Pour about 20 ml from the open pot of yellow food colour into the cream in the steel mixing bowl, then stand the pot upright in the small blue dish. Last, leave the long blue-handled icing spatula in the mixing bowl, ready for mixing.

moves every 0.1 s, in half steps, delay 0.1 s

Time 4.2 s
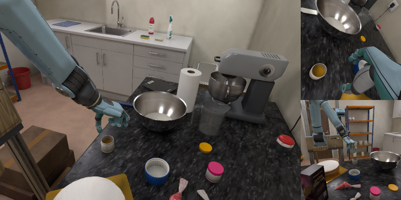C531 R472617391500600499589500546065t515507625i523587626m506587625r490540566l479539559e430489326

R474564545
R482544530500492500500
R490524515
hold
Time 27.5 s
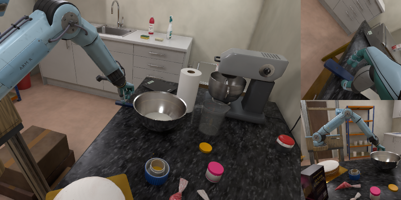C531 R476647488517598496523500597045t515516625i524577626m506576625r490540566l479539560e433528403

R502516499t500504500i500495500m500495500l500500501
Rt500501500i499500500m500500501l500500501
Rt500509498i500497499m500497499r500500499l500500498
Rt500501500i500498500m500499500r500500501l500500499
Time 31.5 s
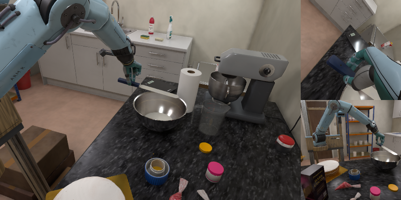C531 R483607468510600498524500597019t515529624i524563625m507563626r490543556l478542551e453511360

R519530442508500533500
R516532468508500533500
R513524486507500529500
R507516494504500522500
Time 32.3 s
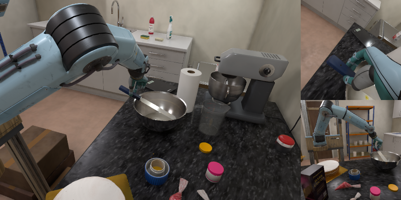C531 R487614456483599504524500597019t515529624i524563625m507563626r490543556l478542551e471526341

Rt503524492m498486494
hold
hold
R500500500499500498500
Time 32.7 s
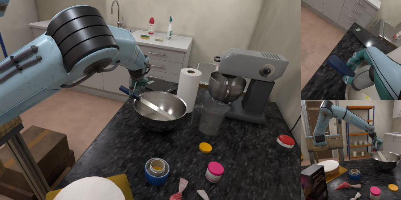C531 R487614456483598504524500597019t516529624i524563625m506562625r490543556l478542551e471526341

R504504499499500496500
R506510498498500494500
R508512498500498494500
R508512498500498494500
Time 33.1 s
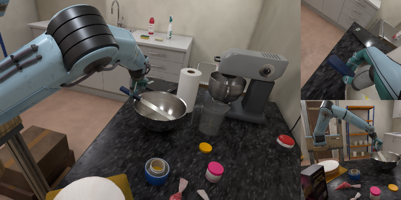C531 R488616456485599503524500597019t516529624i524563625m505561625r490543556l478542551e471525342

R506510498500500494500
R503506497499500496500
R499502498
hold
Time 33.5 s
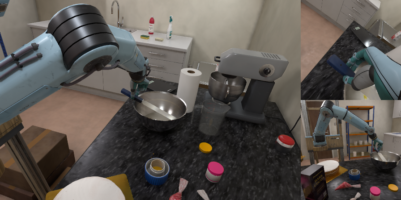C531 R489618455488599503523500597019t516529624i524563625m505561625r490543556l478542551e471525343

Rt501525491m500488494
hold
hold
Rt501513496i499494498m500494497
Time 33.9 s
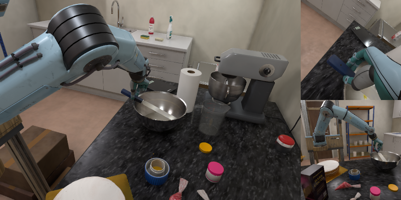C531 R489618455488599503523500597019t516529624i524563625m506561625r490543556l478542551e471525343

Rt501500500i500500501m499500500
Rt500499500i500501500
Rm500501500
Rt500500499i500501500
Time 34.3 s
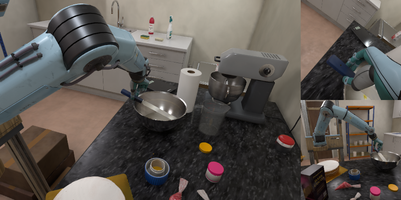C531 R489618455488599503523500597022t516527624i524564626m505563626r490543556l478542551e471525343

Rt500499500i500501500m500501500
Rt500496500i500505500m500505500
Rt500493500i500508500m500509500r500499502l500499501
Rt499493500i500510500m501511500r500498506l501498505
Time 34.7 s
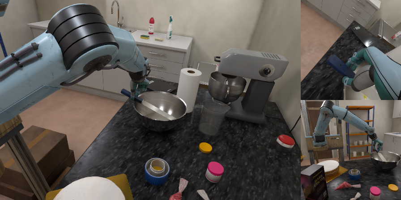C531 R489618455488599503523500597028t516524624i524567625m505566626r490543556l478542551e471525343

Ri500506500r500499504l500498504
Rr500499506l501499506
Rr500499505
R498492501r500499505l501500504
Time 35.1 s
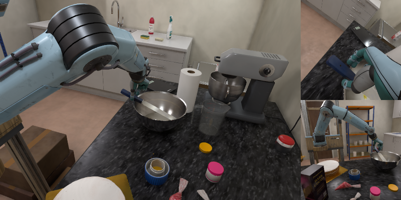C531 R489618455488599503523500597042t515518624i524575625m506575626r490541562l478539556e471525343

R498482501r500500502l500500502
R498460499r500500501
R494432495
R487408485e478464467
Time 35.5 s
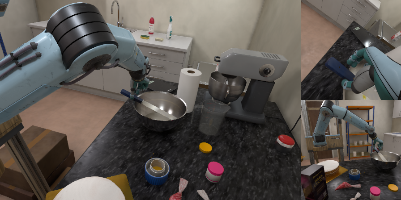C531 R489614455488599503523500597042t515518624i524575625m506576626r490540566l478539559e470523342

R475394472e467450453
R465398458e463446444
R459412454
R465432458
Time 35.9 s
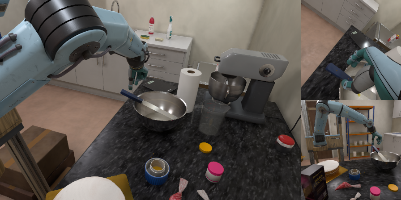C531 R485598451488599503523499597042t515518624i524575625m506576626r490540566l478539559e464515333

R473454471
R482472482
hold
hold
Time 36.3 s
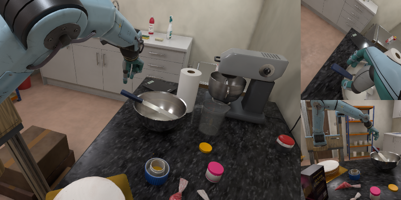C531 R481591446488599503523499597042t515518624i524575625m506576626r490540566l478539559e460511329

hold
R498498499
hold
hold
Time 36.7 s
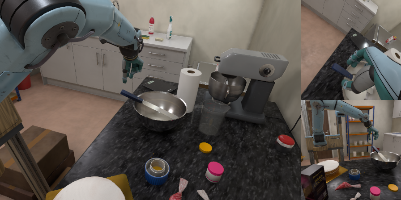C531 R481590446488599503523500597042t515518624i524575625m506576626r490540566l478539559e460511329

hold
hold
hold
hold
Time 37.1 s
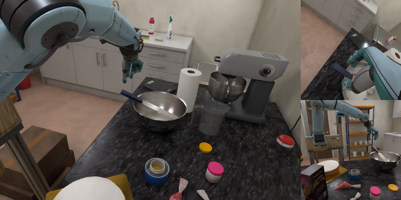C531 R481590446488599503523500597042t515518624i524575625m506576626r490540566l478539559e460511329

hold
hold
hold
hold
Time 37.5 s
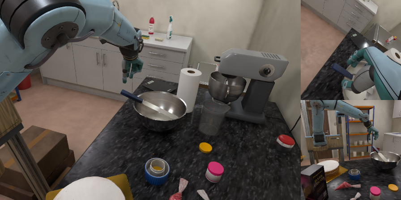C531 R481590446488599503523500597042t515518624i524575625m506576626r490540566l478539559e460511329

hold
hold
hold
hold
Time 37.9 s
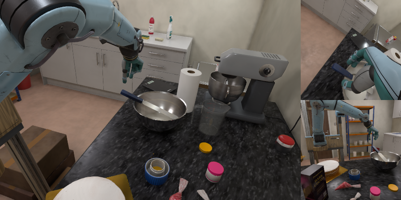C531 R481590446488599503523500597042t515518624i524575625m506576626r490540566l478539559e460511329

done
